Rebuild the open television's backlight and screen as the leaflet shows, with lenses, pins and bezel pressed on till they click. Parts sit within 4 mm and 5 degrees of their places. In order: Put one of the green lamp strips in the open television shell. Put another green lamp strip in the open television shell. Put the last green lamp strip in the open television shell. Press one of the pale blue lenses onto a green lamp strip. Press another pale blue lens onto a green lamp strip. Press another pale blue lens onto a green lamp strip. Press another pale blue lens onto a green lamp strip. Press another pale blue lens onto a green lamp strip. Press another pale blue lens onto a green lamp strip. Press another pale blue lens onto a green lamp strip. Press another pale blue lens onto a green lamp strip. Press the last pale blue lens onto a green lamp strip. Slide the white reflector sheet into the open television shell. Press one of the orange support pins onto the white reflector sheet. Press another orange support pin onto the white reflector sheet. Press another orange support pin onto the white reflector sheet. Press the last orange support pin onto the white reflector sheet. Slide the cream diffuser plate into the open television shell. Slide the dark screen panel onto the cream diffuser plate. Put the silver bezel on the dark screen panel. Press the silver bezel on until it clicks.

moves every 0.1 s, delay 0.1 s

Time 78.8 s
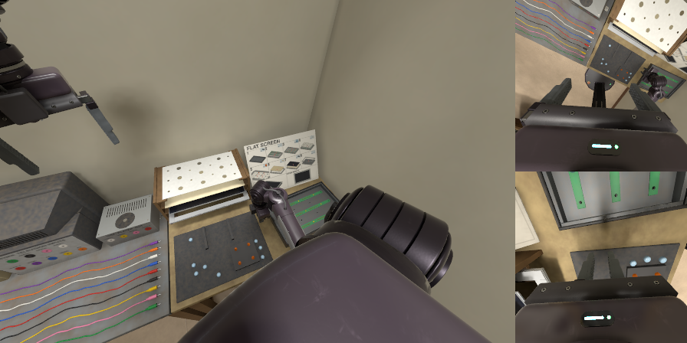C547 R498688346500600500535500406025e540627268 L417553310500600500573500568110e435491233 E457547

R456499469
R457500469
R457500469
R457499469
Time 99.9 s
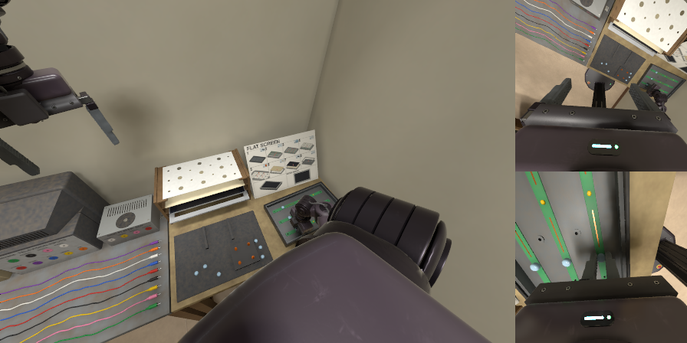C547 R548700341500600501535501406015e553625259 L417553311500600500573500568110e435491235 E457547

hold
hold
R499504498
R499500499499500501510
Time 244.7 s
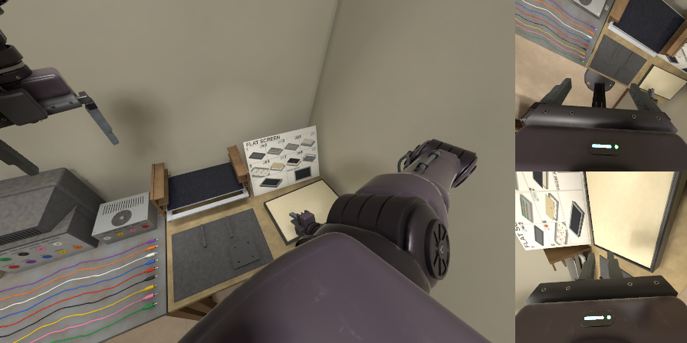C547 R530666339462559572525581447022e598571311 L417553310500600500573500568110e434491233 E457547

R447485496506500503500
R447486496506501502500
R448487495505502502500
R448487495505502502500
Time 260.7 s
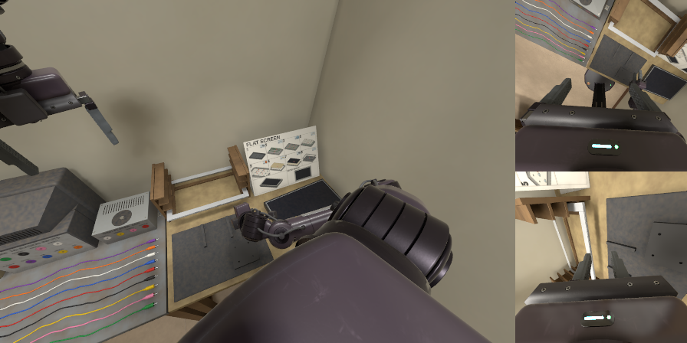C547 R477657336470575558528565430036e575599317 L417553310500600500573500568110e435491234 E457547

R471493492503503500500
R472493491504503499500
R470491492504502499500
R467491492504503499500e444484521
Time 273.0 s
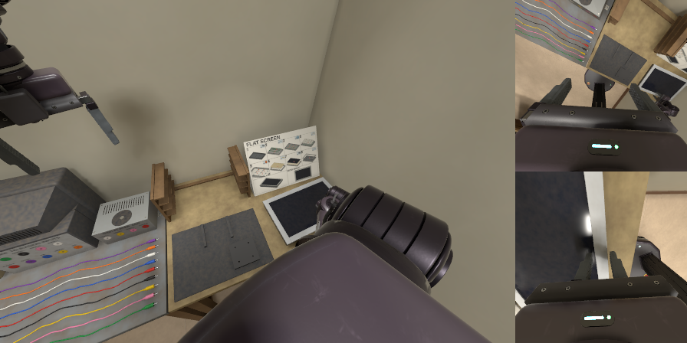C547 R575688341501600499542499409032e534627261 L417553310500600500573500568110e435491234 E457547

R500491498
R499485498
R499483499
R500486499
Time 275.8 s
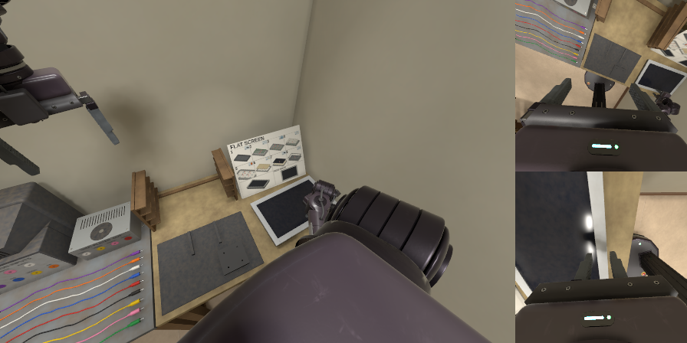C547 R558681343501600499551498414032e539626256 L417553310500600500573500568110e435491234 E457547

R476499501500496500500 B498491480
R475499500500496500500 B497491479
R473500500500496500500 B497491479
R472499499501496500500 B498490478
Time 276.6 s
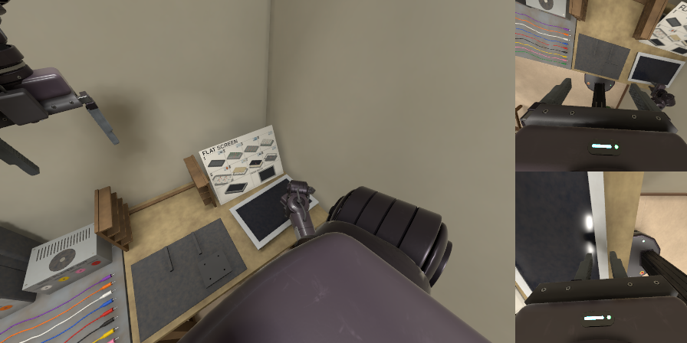C547 R534681344501600499562499422032e544625255 L417553310500600500573500568110e436491235 E457547

R470499497500495500500 B497489476
R470499496500495501500 B497489476
R470499496500495501500 B498490476
R470499495500495500500 B498490476
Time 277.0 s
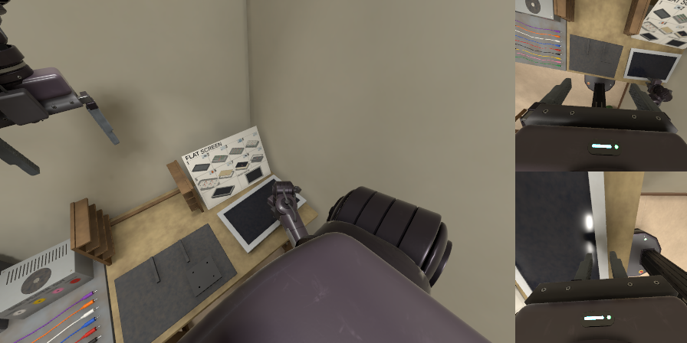C547 R521681343501600499568499427032e546626257 L417553310500600500573500568110e435491235 E457547

R470499494500496500500 B497490476
R471499494500496500500 B497490477
R472499494500495500500 B498490478
R473499493500495501500 B498490478
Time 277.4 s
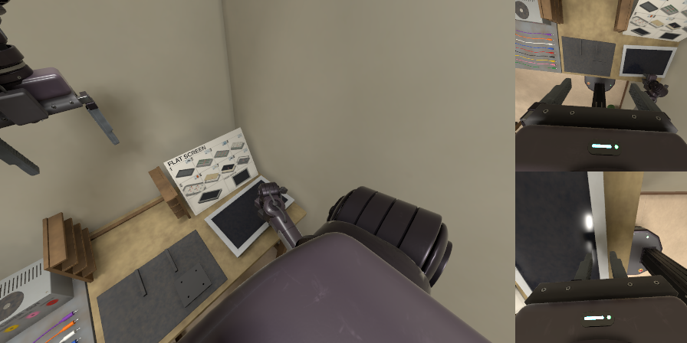C547 R508681341502600499573498431032e548626261 L417553310500600500573500568110e435491234 E457547

R474500493500496501500 B497490478
R474499493500496500500 B497491479
R476498493500496500500 B498491480
R478499492500496500500 B498492481
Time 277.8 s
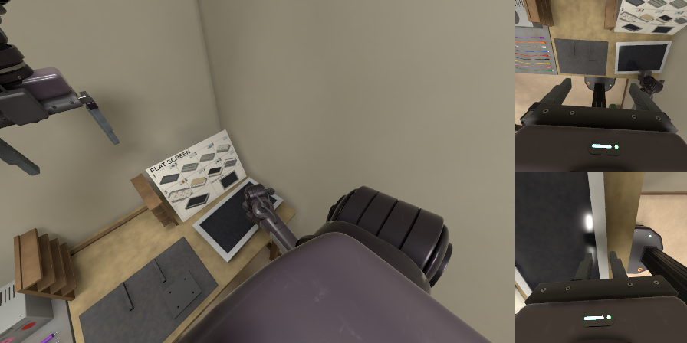C547 R496681339501600499577498437032e547627265 L417553310500600500573500568110e435491234 E457547

R478500492500496500500 B498492483
R480499493500497500500 B498493484
R482499493500497501500 B499493485
R483499493500497501500 B499494486
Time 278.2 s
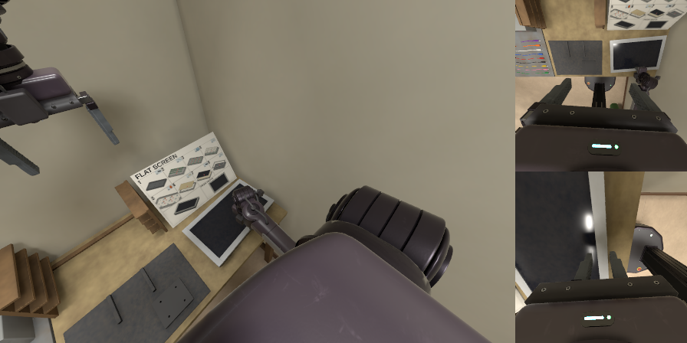C547 R487681336502600499581498441032e545627268 L417553310500600500573500568110e435491234 E457547

R484499493500498500500 B499495487
R487499494501498500500 B498495488
R489499495501498500500 B499495490
R491499495500498500500 B499496492
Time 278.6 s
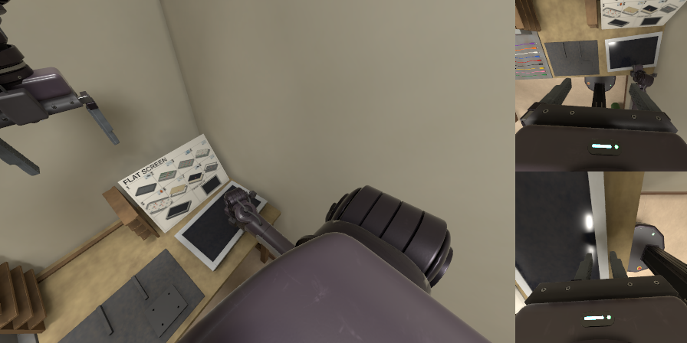C547 R481681334501600500583499444032e544627270 L417553310500600500573500568110e435491234 E457547

R493499496 B499497494
R494499497500499500500 B499498495
R496499497 B500499497
R498499498
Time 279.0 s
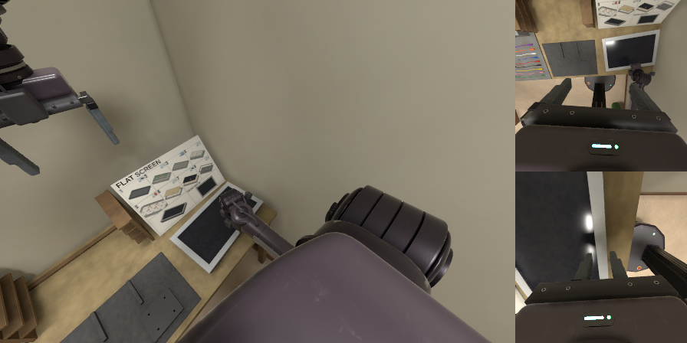C547 R477681333501600500584499445032e542627271 L417553310500600500573500568110e435491233 E457547

hold
hold
hold
hold
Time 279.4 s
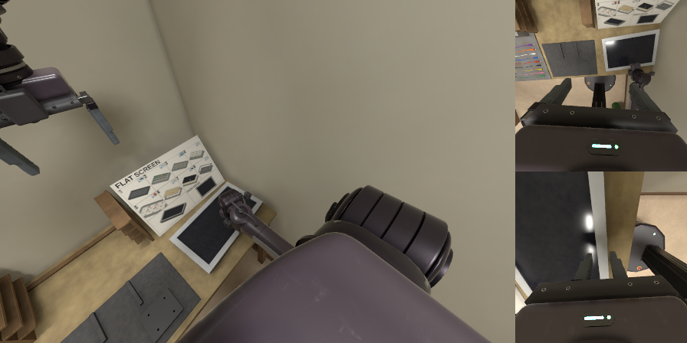C547 R477681333501600500584499445032e542627271 L417553310500600500573500568110e435491234 E457547

R497499506501500501468 L497515493504504496460e469504485
R493499512 L493530488508508491460e440510469
R489498514502501501500 L489536485510510489460
R489498514 L489536485510510489500
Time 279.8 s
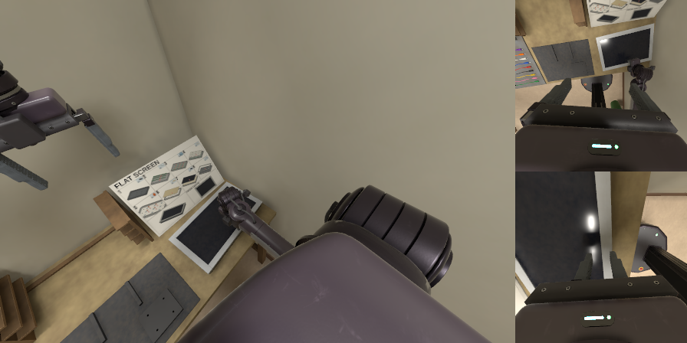C547 R474680337500600501583501445022e539627273 L415564306511599508579486560105e415495222 E457547

R492498515502500502500 L494535487510510489460
R493498517502500502500 L499534489510510489460
R493498518502501502500 L502534490510510489460
R491498519502501502500 L503534492510510489460e473529479
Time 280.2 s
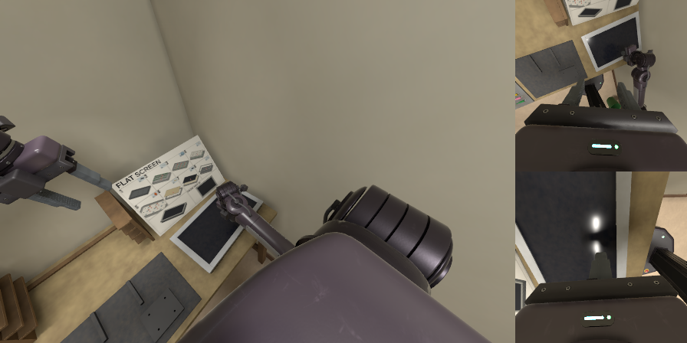C547 R471680345498600504583504444000e535627277 L413580302529593520583465543047e397509210 E457547

R490498519502500502500 L503534492510510489460
R490498519503500502500 L503533492510510489468
R491499518 L505533493510510489500
R491498519502501502500 L508533495510509491500
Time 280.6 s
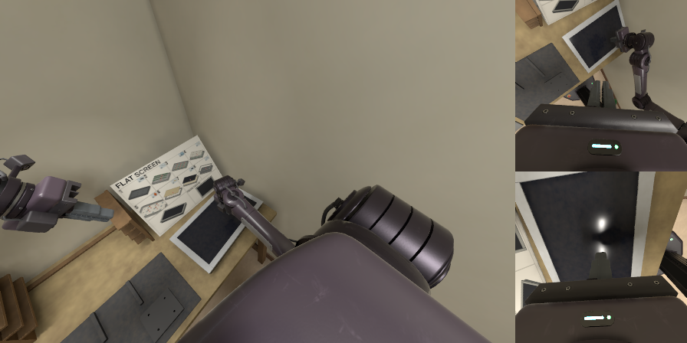C547 R466680354495600507583508444000e530626282 L415595299548583527581446523000e388522202 E457547

R491498519502501502500 L511537496507506496500e491522498
R491498519503500502500 L514541497504502501500e494517503
R491498519503500502500 L517545499503499506500e496515509
R491498519502501502500 L520547500501497509500e498513516
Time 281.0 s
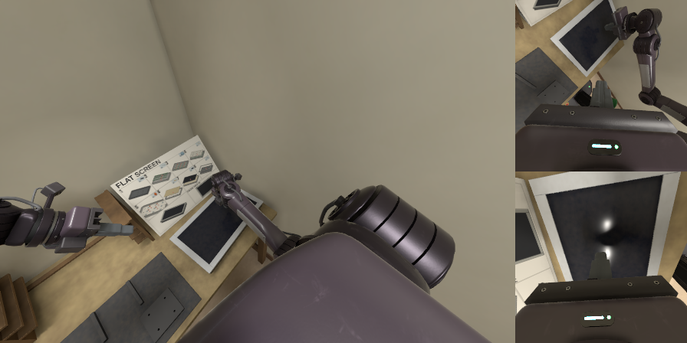C547 R462679362493599510582512444000e525624287 L420613298550581532581444515000e385530202 E457547

R491498519502501502500 L523547503500496510500e499513522
R491498519502500502500 L525545505500496510500e501514528
R491498519502500502500 L528542506500496510500e503514532
R491498519502501502500 L531540508501496509500
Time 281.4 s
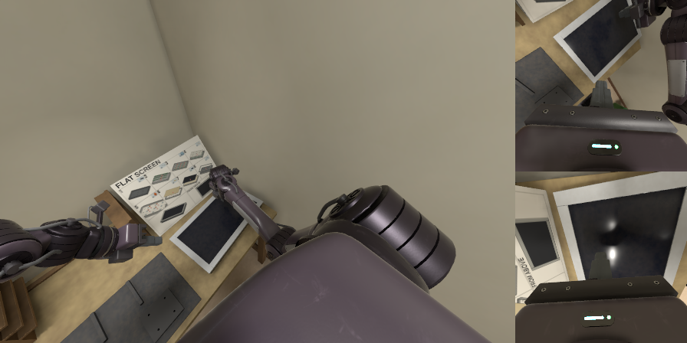C547 R457679371490599513581516444000e519622293 L431634300535587534588457520000e385536213 E457547

R491498518502501502500 L533539509501496509500
R491498518503500502500 L533538509501496509500e510534537
R491498518503500502500 L532537510501496509500e513535536
R491498518502501502500 L532538510500496509500e519533540
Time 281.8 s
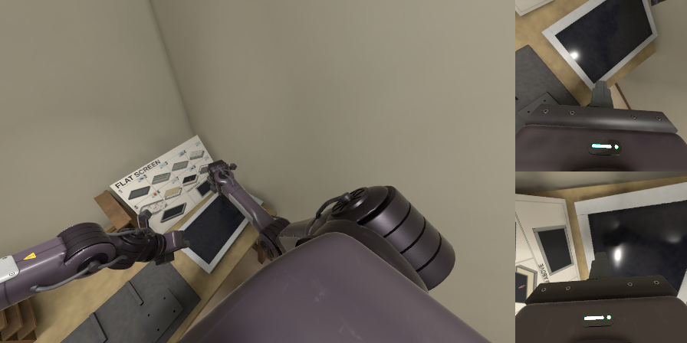C547 R453678379487598516580520444000e515618298 L445651304521591536591468525000e390548229 E457547

R492499516502501502500 L532537510500496509500e524539537
R493502513 L532538509501496509500e527541533
R495506509501500501500 L530539508501496509500e529544527
R496507508 L526540507501497508500
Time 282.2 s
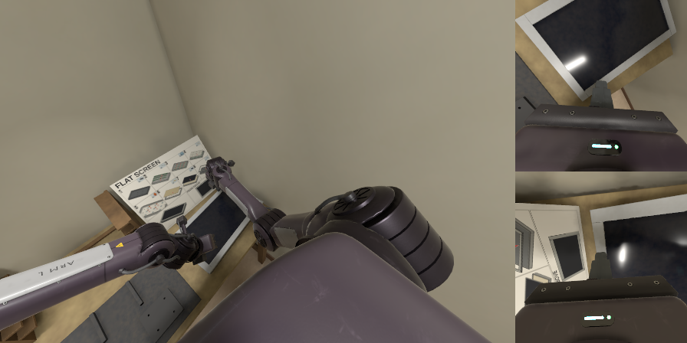C547 R449680386486597518579522443000e511614302 L459668309507593537593481530000e401566244 E457547

R497509506501500500500 L517539504500498505500
R497507505501500500500 L508534501e514531500
R498503502501500501500 L502520499e504522494
R499500499
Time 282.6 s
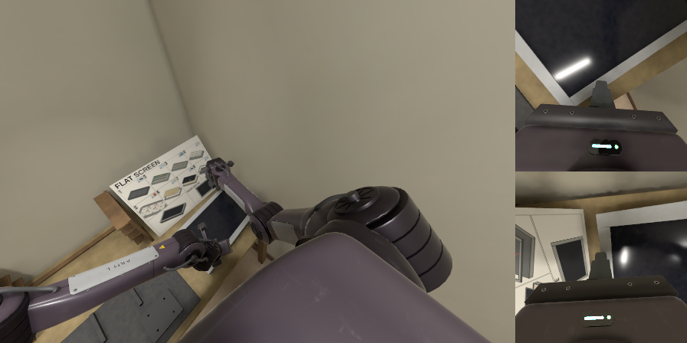C547 R448683388485597519579524444000e509612305 L464683310502593537594485532000e409579246 E457547

hold
hold
hold
hold
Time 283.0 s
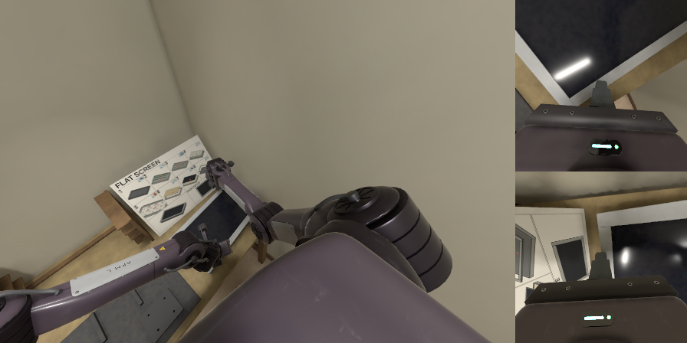C547 R448683389484597519579524444000e509612305 L464683311502593537594485532000e408579246 E457547

L500499498
hold
hold
L500499498
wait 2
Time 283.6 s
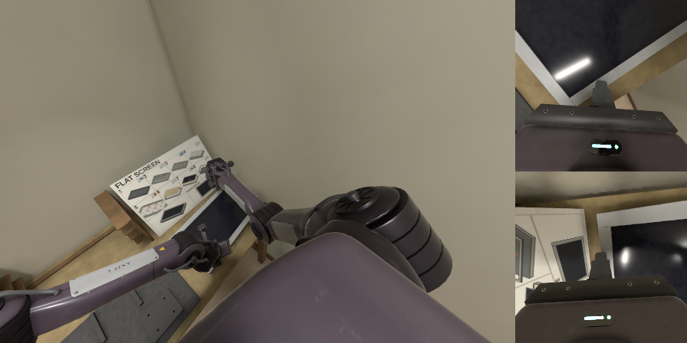C547 R448683389485597519579524444000e509612305 L464682310502593537594485532000e408579246 E457547

R501503498 L500504499
R501507498500501499500 L499508500501500500500
R500507498 L499509500
R500506498 L499507499
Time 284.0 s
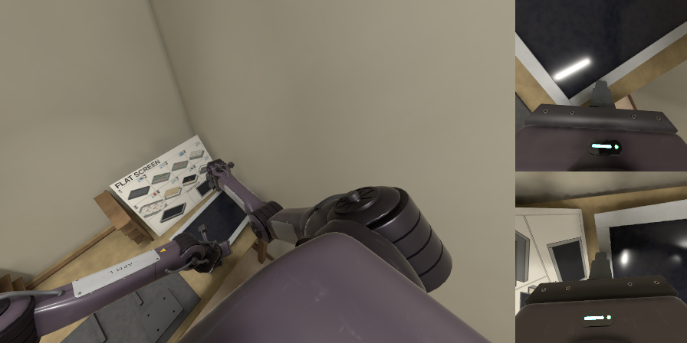C547 R448686388486597519579523443000e508611306 L463685311502592538593485532000e409581246 E457547

R501506498 L500506498
R501507497 L500508498
R501510497 L500511497
R501511497 L500513497
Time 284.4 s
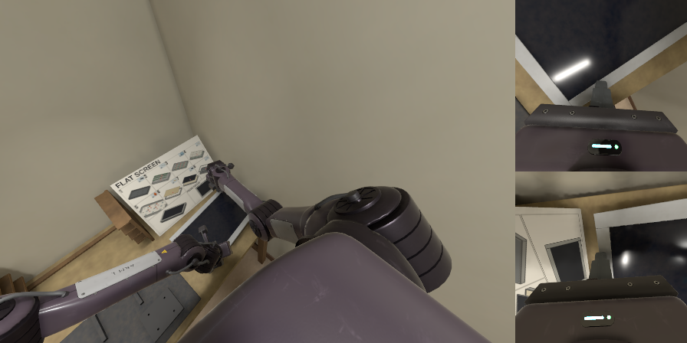C547 R447687390485597520579524443000e507611308 L463686312502592539593485532000e409582247 E457547

hold
R502511497
L500513497498501500500
hold
R502509497 L500511497
R501497497 L500499498499500500500e500497501
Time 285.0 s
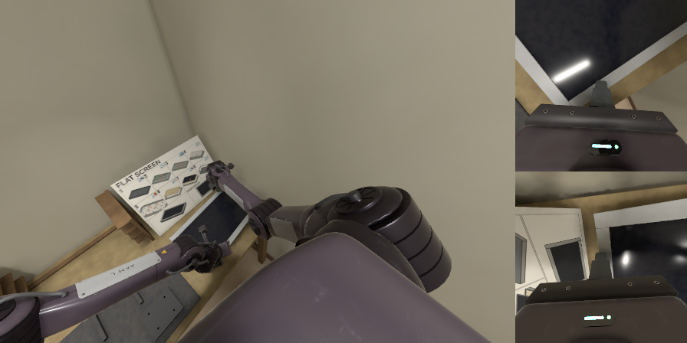C547 R447687390485597520579524443000e507611309 L462686313502592540594484531000e409582248 E457547

R501483497500500499540 L500484498500500500540e494490500
R502466496501500500540 L500467496501500500540e489483498
R504456493501500500540 L501457493501500500540e487479497
R505455490501500500540 L501456489501500500540e487478496
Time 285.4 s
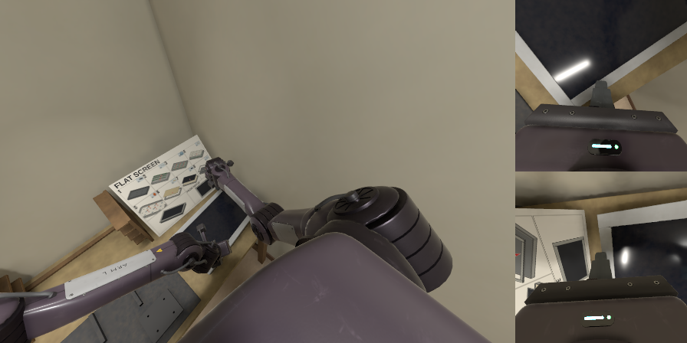C548 R449677387485597520579524443008e511614302 L463677309502592540594484531000e405575244 E457547

R506460490500500500540 L500459488501500500540
R506467493500500500531 L499466491500500500539
R504475495 L499475493
R502487496 L500487496
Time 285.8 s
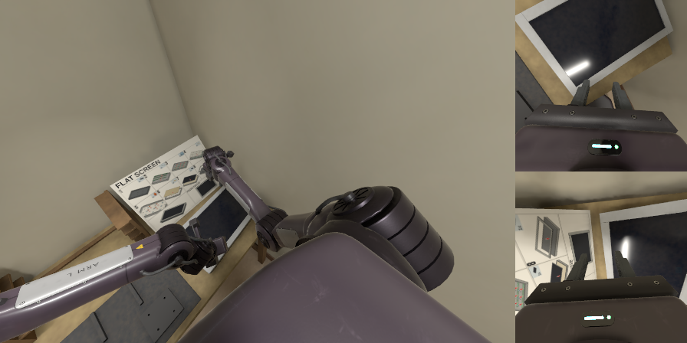C547 R450661385485597521579524443060e514616302 L463661307502591540594484531057e400569243 E457547

R501496497 L500496498
hold
hold
hold
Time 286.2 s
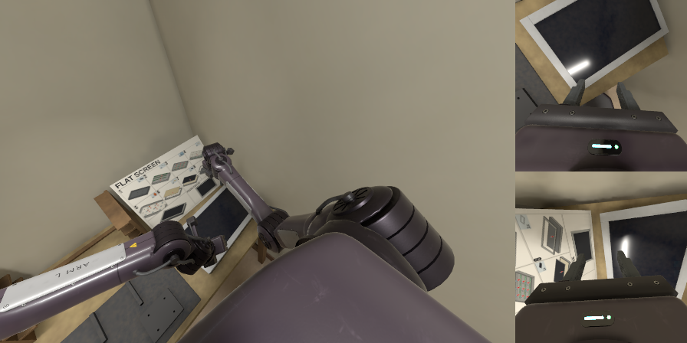C547 R451659384485597521579524443060e514617301 L463659306502592540594484531060e400568242 E457547

hold
hold
hold
hold
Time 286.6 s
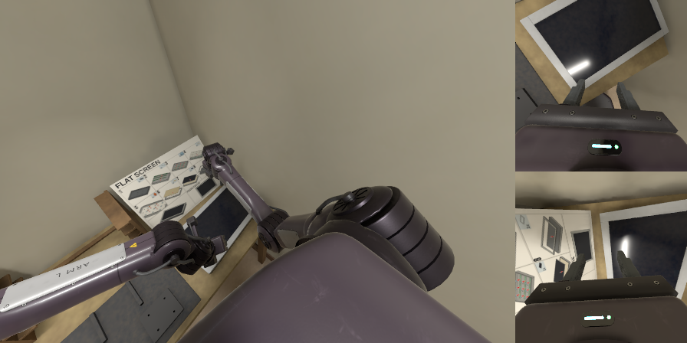C547 R451659384485597521579524443060e514617301 L463659306502592540594484531060e400568242 E457547

hold
hold
hold
hold
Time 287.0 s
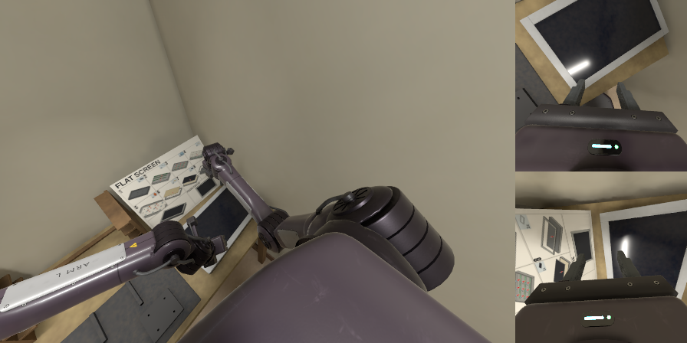C547 R451659384485597521579524443060e514617301 L463659306502592540594484531060e400568242 E457547

done
